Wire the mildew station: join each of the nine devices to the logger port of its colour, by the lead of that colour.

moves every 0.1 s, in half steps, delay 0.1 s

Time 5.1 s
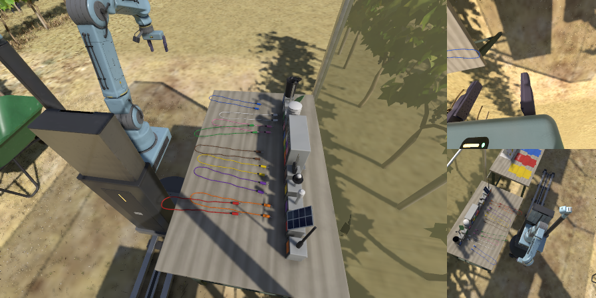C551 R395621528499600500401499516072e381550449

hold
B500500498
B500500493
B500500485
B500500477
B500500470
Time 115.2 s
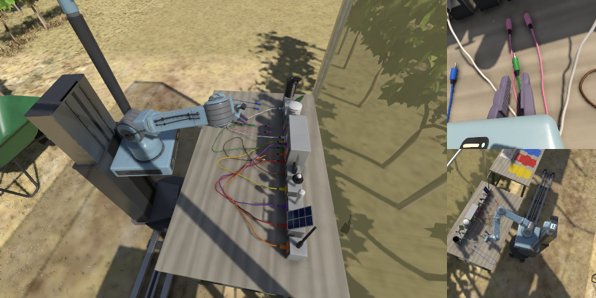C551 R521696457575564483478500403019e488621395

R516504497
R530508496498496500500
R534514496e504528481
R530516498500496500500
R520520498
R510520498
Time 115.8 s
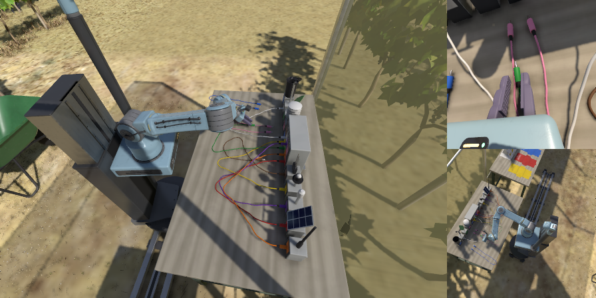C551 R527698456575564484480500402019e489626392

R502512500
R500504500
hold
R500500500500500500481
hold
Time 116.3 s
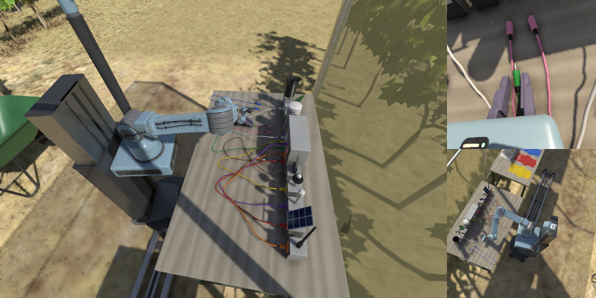C551 R529701456575564485480500402019e490628392

hold
hold
hold
hold
hold
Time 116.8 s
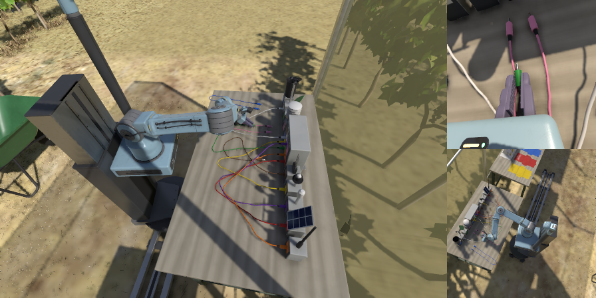C551 R529701456575564485480500402010e490628392

hold
R498484500
R502468502
R534466508500498500500e497490494
R569474511e502510498
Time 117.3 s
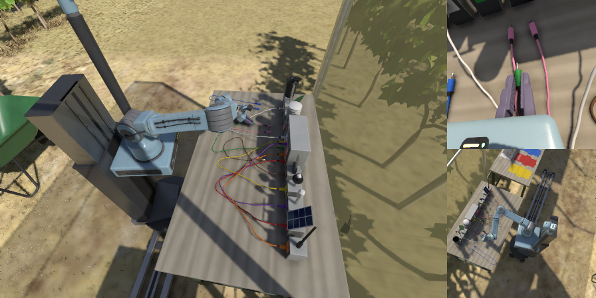C551 R530697456575564485481500402010e489625392

R586484514500498500500e505520503
R589486516e508526509
R590488515500496498500e509528513
R584490512e507524517
R567492512
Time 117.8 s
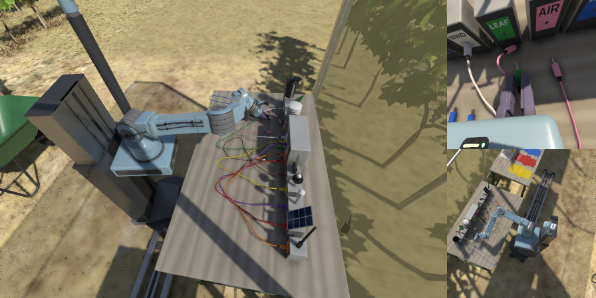C551 R553693460575564486483499402010e490630394

R546494507
R521498504500498500500
R506500501
hold
hold
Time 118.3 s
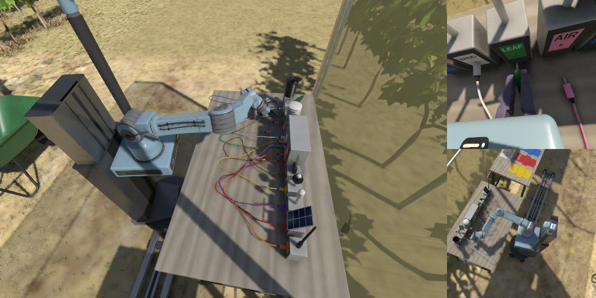C551 R561692461575564487484499401010e491632397

R510500498
R520498496502502502500
R520500496
R518500497
R520500496
R522500498
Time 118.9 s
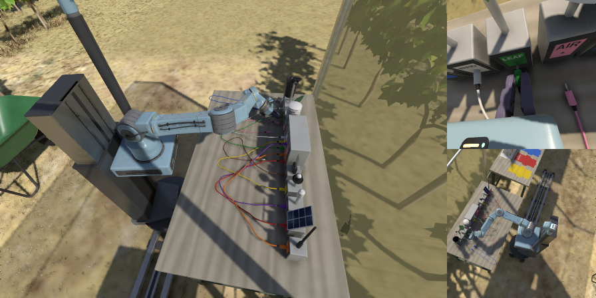C551 R565692461575565487483500402010e491633398

R524500495e503514504
R526500495
hold
hold
R509498496
